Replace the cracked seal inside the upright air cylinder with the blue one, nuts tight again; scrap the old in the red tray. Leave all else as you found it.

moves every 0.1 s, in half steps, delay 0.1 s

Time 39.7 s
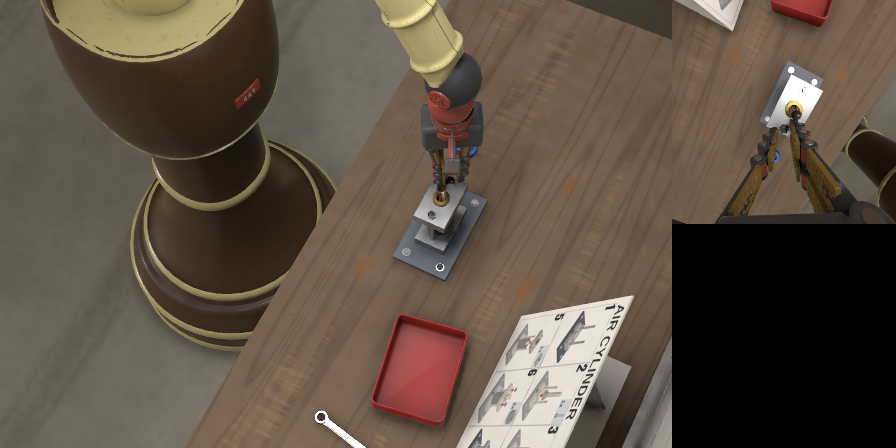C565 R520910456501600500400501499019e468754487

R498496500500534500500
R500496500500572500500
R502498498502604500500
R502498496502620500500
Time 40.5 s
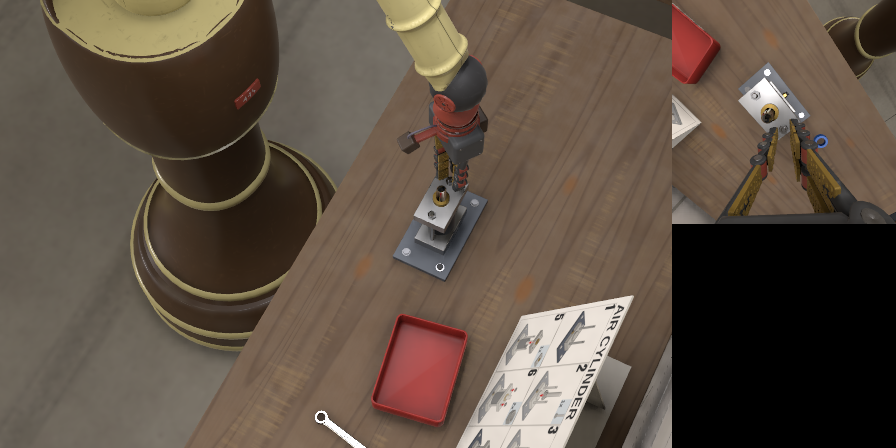C565 R522910455500600501467500594019e469755486

R496498498500560500500
R496496500500516500500
R496496502500478500500
R496496504500432500500
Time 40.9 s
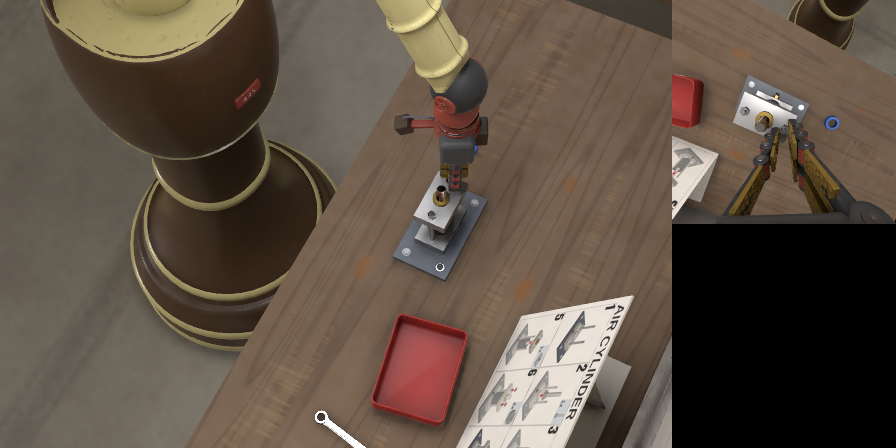C565 R522910454500600500499500600013e469755486

R496496506500396498500
R493496507500380498500
R494496505500376500500
R492496505500376500500
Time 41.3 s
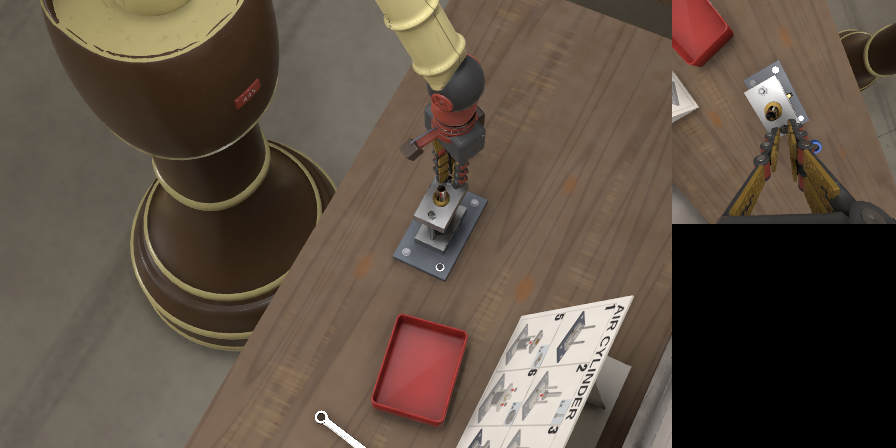C565 R521910455501600500433500574013e468755487

R492496503500382500506
R492496503500406500500
R494496501500440500500
R496496502500482500500
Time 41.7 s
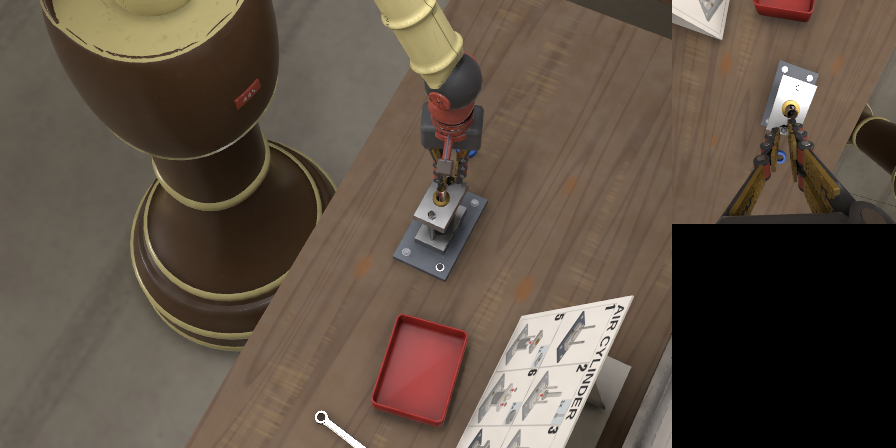C565 R520910456501600500400501508013e468754487

R498496500500522500500
R500496498500568500500
R502498496500604500500
R502498496500622500500
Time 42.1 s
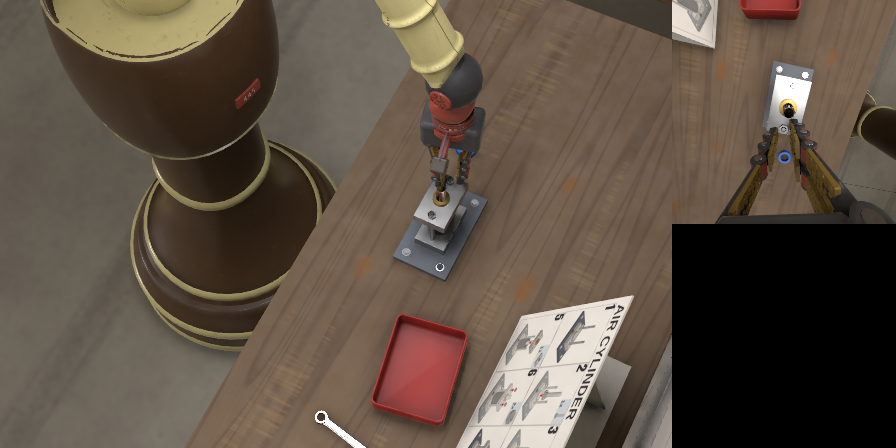C565 R521910456500600500406500534019e468754487

R502496496500624500500
R502496494500624500500
R501496494500618500491
R498496496500594500500
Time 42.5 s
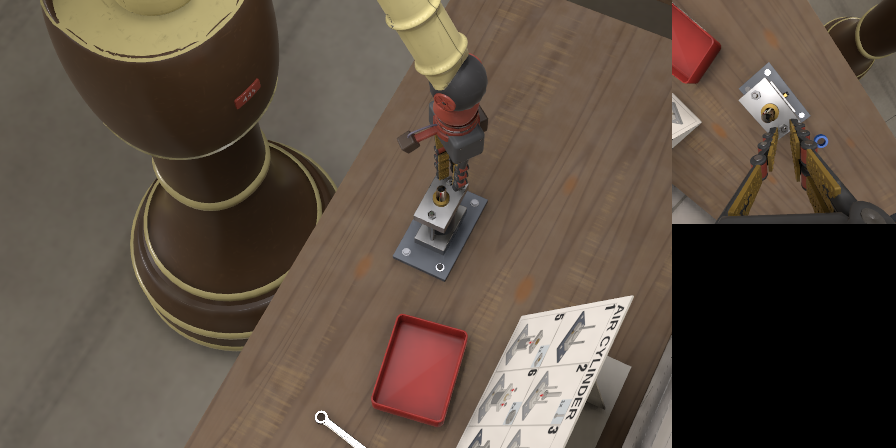C565 R522910455500600500467500594019e469755487

R496496498500560498500
R496498500500516498500
R496498502500478500500
R496498504500432500500
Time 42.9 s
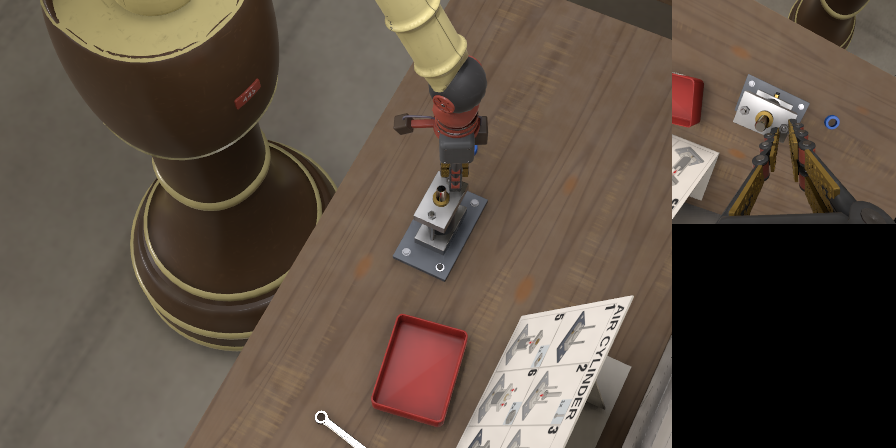C565 R522910454501600500499500600015e468755486

R494496505500396500500
R494496505500380500500
R492496505500376502500
R492496503500376500500
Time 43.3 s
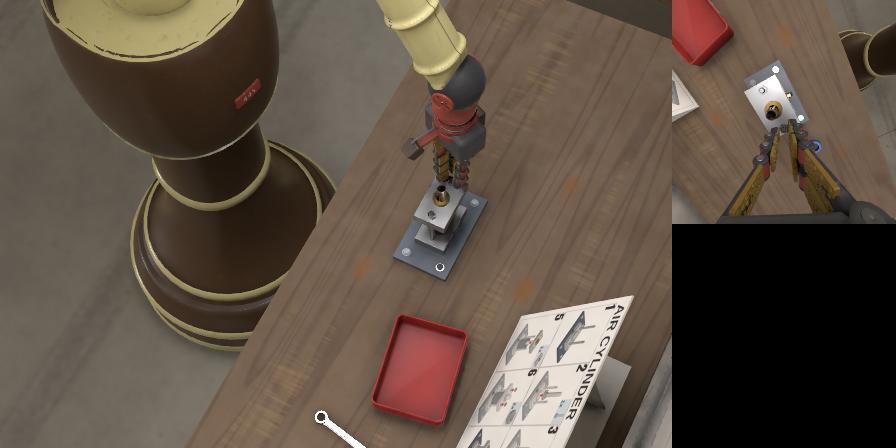C565 R522910455501600500432500574014e468755487

R490496503500382500514
R492498501500408500505
R494498499500440500500
R496498500500482500500
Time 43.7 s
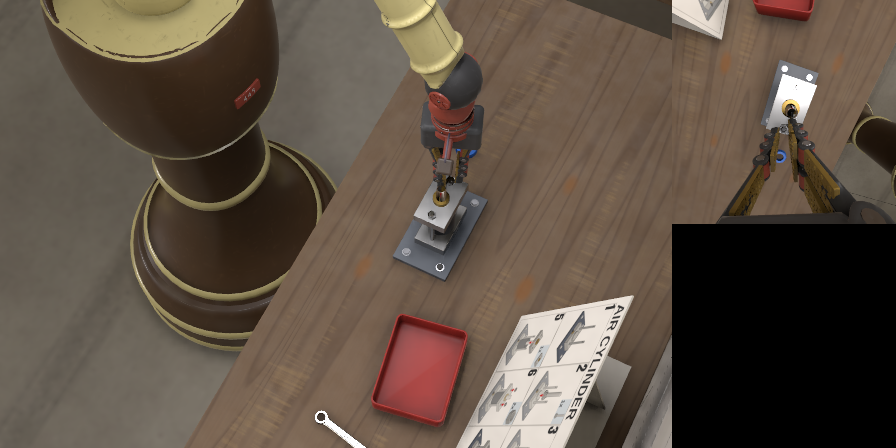C565 R520910456501600500400500508014e468754487

R498498500500522500500
R502496500500568500500
R504496498500604500500
R502496496500620500500
